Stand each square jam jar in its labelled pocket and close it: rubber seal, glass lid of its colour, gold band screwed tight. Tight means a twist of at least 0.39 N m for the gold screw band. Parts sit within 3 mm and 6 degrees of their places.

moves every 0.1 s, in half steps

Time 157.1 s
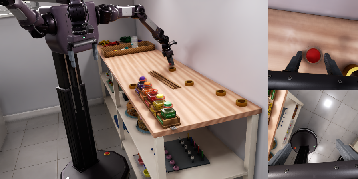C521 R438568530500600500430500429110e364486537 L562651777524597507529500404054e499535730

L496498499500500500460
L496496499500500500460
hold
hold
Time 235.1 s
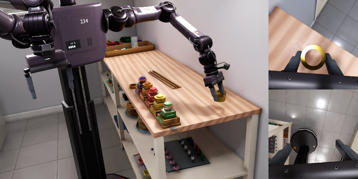C521 R426568447500600500414500450110e357486472 L593638557523594474424500435057e539530623

L408470471500536500500
L408470471500536500500e489484520
L405470471500536500500e487490519
L406468470500536500500
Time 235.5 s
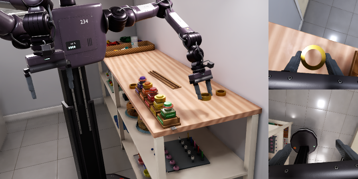C521 R426568447500600500414500450110e357486472 L573631550515594469409501458057e535525628

L408470471501534501500
L408470471500534503500
L409470473499536501500
L408470474500536500500
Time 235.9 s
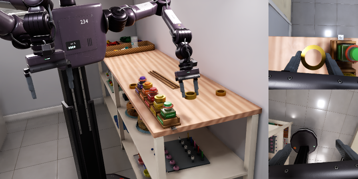C521 R426568447500600500414500450110e357486472 L553625544506594466401500484057e533522630

L406470473500534500500
L406474473500534500500
L408482471500536500500
L416504474500534500500
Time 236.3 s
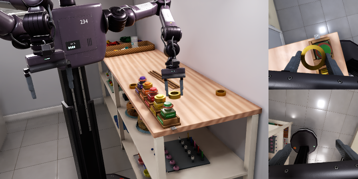C521 R426568447500600500414500450110e357486472 L533621537497594466401500511057e534523629

L432524481499530501500
L460534492499518501500
L487532499500506500500
L499520501
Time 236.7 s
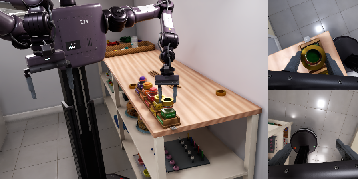C521 R426568447500600500414500450110e357486472 L527628535492594467402500522057e537527625

L497506503
hold
hold
L497502500
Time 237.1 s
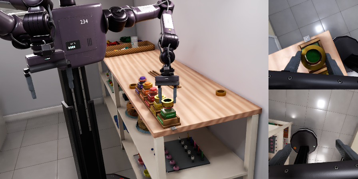C521 R426568447500600500414500450110e357486472 L526628536493594467402500522057e537527625

L500508500
L500508500
L499506501
L499504501
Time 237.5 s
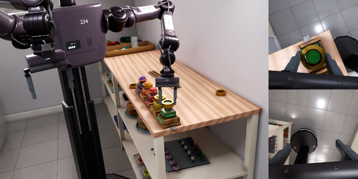C521 R426568447500600500414500450110e357486472 L527630536492594467402500522057e538528624

L497502500
L496506501
L496508501500500500513
L497506500
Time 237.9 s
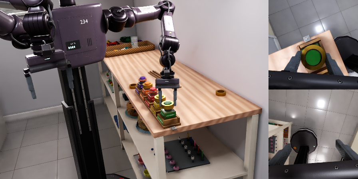C521 R426568447500600500414500450110e357486472 L526632535492594466402500522057e538529624

hold
hold
L497498503503500500500
L497500503513500498500
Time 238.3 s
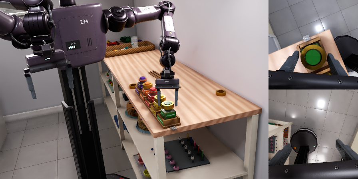C521 R426568447500600500414500450110e357486472 L526632536492595469402499522070e538529624

L499500501523500494500
L499500501530500493500
L499500501531500491500
L499498501530500493500e519546429
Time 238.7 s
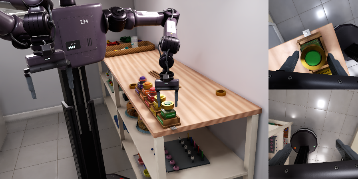C521 R426568447500600500414500450110e357486472 L526632536497599489402500522070e542539613

L497498503528494494500
L497498503518462496500
L497498503507428499500
L497498503500412500500
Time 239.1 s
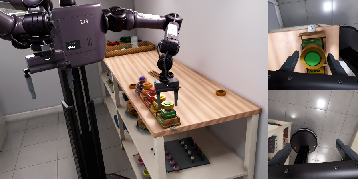C521 R426568447500600500414500450110e357486472 L526632536500600500401500485070e544544604

L497498503500410500500e503496494
L499500501500410500500
L499498499500410500500
L497500500500410500500
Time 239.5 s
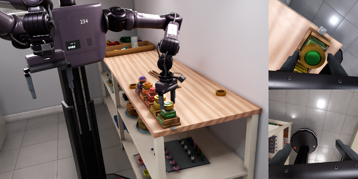C521 R426568447500600500414500450110e357486472 L526632536500600500433500426070e544544604

L499498501500416500500
L497498503500448500500
hold
hold
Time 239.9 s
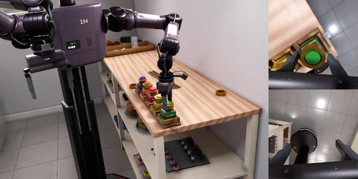C521 R426568447500600500414500450110e357486472 L526632536500600500460500408070e544544604

L499498501500500500500
hold
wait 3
L497500500499500499460
L497500500499500499460
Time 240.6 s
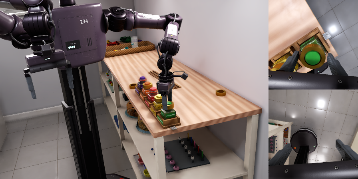C521 R426568447500600500414500450110e357486472 L526632536500600500460500408070e544544604

L499498501500500500460
L499498501500500500460
L499498501500500500460
L499498501500500500490
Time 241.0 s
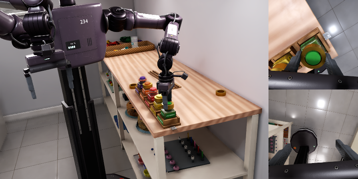C521 R426568447500600500414500450110e357486472 L526632536500600500460500408056e544544604

L499498501500500500490
L499500501500500500490
L499502501500510500500
L499502501500548500500
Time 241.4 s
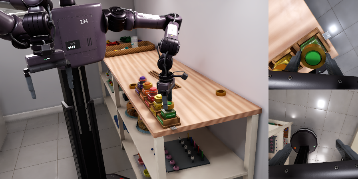C521 R426568447500600500414500450110e357486472 L527632536500600500453500412056e544544604

L497502500500586500500
L497502500500602500500
L497502500500606500500
L497502500500606500500
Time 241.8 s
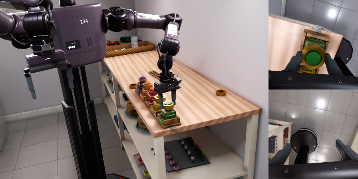C521 R426568447500600500414500450110e357486472 L527632536500600500405500468056e544544604

L497502500500606500500
L497502500500604500500
L497502500500604500500
L497502500500606500500e503496491
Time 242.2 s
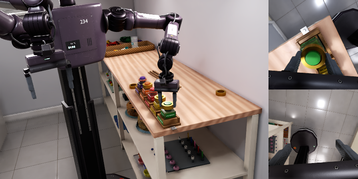C521 R426568447500600500414500450110e357486472 L527632536500600500411500545056e544544604

L497502500500606500500
L497500500500606500500
L497500500500606500500
L497500500500604500500
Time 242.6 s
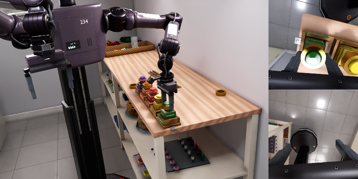C521 R426568447500600500414500450110e357486472 L527633536500600500470500596056e545543604

L497500500500604500500
L496500501500604500500
L497500503500604500500
L499500501500604500500
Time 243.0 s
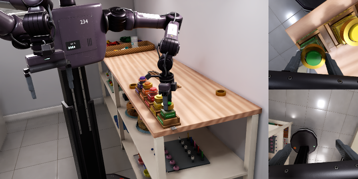C521 R426568447500600500414500450110e357486472 L526633536500600500547500588056e545543604

L499500501500604500500
L499500501500604500500e503494494
L499500501500606500500
L499500501500604500500
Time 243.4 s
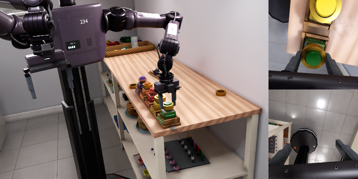C521 R426568447500600500414500450110e357486472 L526633536500600500596500528056e545542603

L499500501500604500500
L499500501500604500500
L499500501500604500500
L499500501500604500500
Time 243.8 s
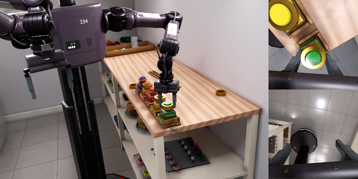C521 R426568447500600500414500450110e357486472 L526633536500600500587500451056e545542603

L499500501500604500500
L499500501500604500500
L500500500500598500500
L500498500500570500500
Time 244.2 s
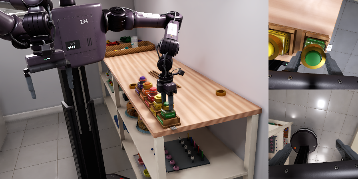C521 R426568447500600500414500450110e357486472 L526633536500600500531500405056e545542603

L500498500500542500500e503494494
L500498500500532500500
L500498500500530500500
L500500500499530499500
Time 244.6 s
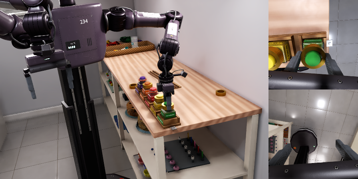C521 R426568447500600500414500450110e357486472 L526633536500600500507500400056e545541603

L500500500499532499500e503490491
L500498500500526500500e507476490
L500498500500512500500
hold
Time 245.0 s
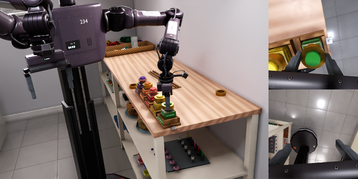C521 R426568447500600500414500450110e357486472 L526633536500600500492500400056e546538602

hold
hold
L499498501500500500510
hold
hold
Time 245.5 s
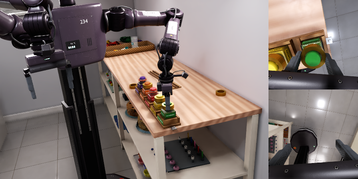C521 R426568447500600500414500450110e357486472 L526633536500600500492500400056e546538602

hold
hold
hold
hold
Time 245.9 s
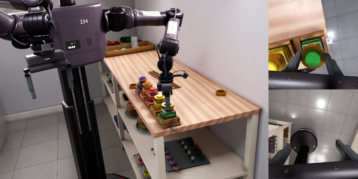C521 R426568447500600500414500450110e357486472 L526633536500600500492500400063e546538602

hold
hold
L499500501499472499500
L499500501499428499500
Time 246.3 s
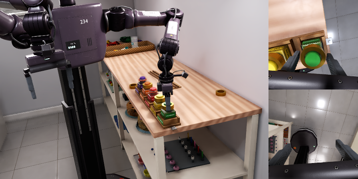C521 R426568447500600500414500450110e357486472 L527633536500600500501500400066e546538602

L499498501500400500500
L499498501500394500500
L497498500500392500500
L496498501500392500500
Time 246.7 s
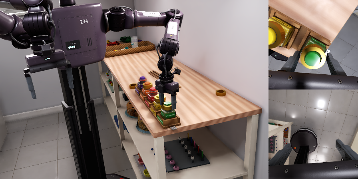C521 R426568447500600500414500450110e357486472 L527633536500600500571500430066e545539602

L497500503500392500500e501498496
L499500501500392500500
L499498499500392500500
L499498501500392500500
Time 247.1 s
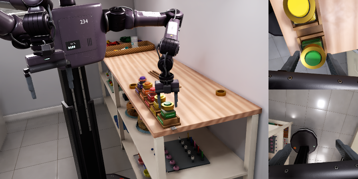C521 R426568447500600500414500450110e357486472 L527633536500600500600500505066e545539602

L499498501500392500500
L497498503500392500500
L499498501501394499500
L499500501501394499500
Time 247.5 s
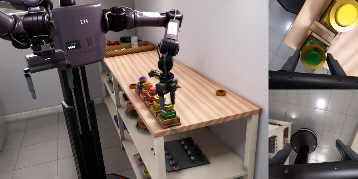C521 R426568447500600500414500450110e357486472 L527633536500600500565500576066e545540603

L497498500500392500500
L497498503500392500500e501496496
L499498501500392500500
L499498501500392500500
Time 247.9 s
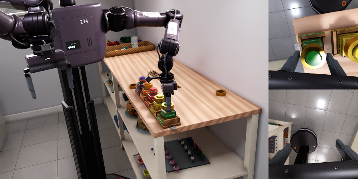C521 R426568447500600500414500450110e357486472 L527633536500600500488500599066e545540603

L497500503501394499500
L497500500501394499500
L497498500500392500500
L499498501500392500500
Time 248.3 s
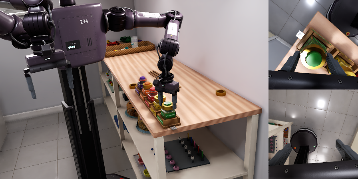C521 R426568447500600500414500450110e357486472 L527633536500600500419500559066e545541603

L499498501500420500500
L497498500500466500500
hold
L499500501500500500460
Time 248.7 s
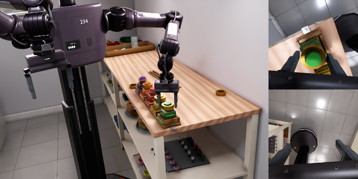C521 R426568447500600500414500450110e357486472 L527633536500600500404500526066e545541603

L499498501500500500460
L497498503500500500460
L497498500499500499460
L499498501499500499490
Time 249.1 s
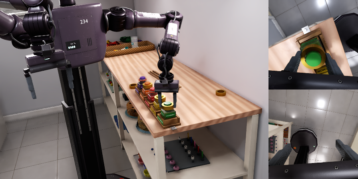C521 R426568447500600500414500450110e357486472 L527633536500600500403500526057e545541603

L499500501500528500490
L499500501500572500490
L499500501499598499500e501494493
L499500501499604499500
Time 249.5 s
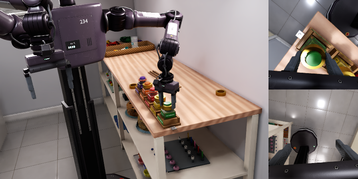C521 R426568447500600500414500450110e357486472 L526633536500600500432500573057e545541603

R499500501 L500500500500606500500
L500500500500606500500
L500500500499606501500
L500500500499606501500
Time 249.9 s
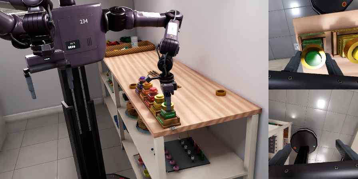C521 R426568447500600500414500450110e357486472 L526633536500600500506500600057e545540603

L500500500499606499500
L499500501499606499500
L497500500500604500500
L497500500500604500500e503494491
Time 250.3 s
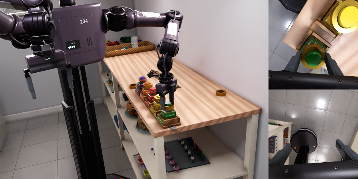C521 R426568447500600500414500450110e357486472 L526633536500600500575499566057e545540603

L499500501499606501500
L499500501499606501500
L497500500500606500500
L497500500500606500500
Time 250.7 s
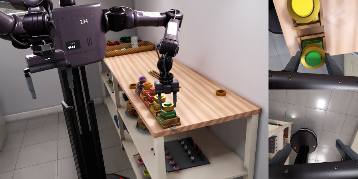C521 R426568447500600500414500450110e357486472 L526634536500600500600500491057e545539602

L499500499501606501500
L500500500500606500500
L499500501500606500500
L497500500500606500500e503494491
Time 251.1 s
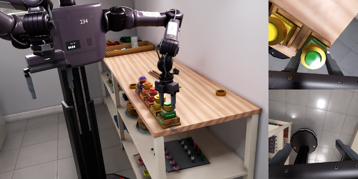C521 R426568447500600500414500450110e357486472 L526634536500600500563500422057e545539602

L497500500500606500500
L500500500500610500500
L500500500500584500500
L497500500500548500490
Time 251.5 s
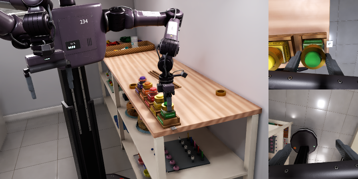C521 R426568447500600500414500450110e357486472 L527634536500600500508500400058e546538602

L497500500500522500490
L497500500500512500490
hold
hold
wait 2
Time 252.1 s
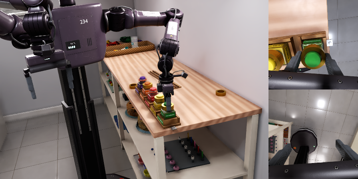C521 R426568447500600500414500450110e357486472 L526634536500600500504500400056e546538602

hold
hold
L499498499500504500510
hold
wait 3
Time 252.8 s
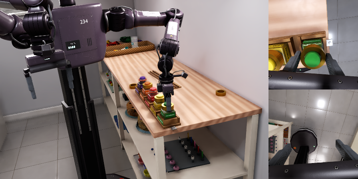C521 R426568447500600500414500450110e357486472 L526634536500600500503500400067e546538602

L499500501
L497500503500484500500
L497498503499442499500
L497498503499406499500
